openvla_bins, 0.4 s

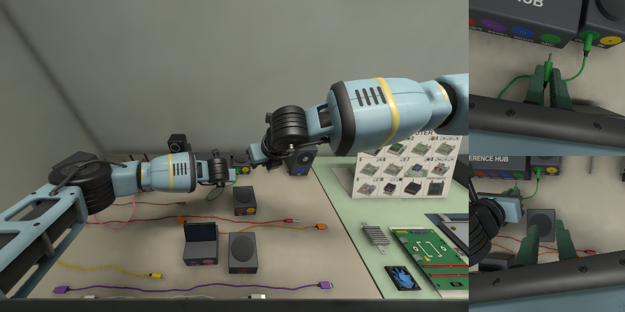R 80 26 503, -14 38 92, 96 -19 23, 24. L -49 100 692, 2 26 97, 100 0 -2, 11. Base. Head 0 40. Camera 589, 0 -76 -64

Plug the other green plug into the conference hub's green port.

128 128 128 128 128 128 55 128 131 143 128 126 127 1 128 128 128 128 128
